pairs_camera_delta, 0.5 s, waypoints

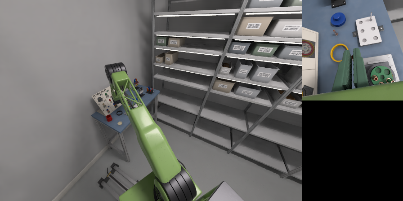R -287 21 1317, 35 15 92, 88 29 -38, 6. Base. Camera 939, 0 -79 -61

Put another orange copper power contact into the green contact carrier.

position x=+24 y=+32 z=-31 grip=-6 | base forward=+0 left=+0 turn_left=+0.0
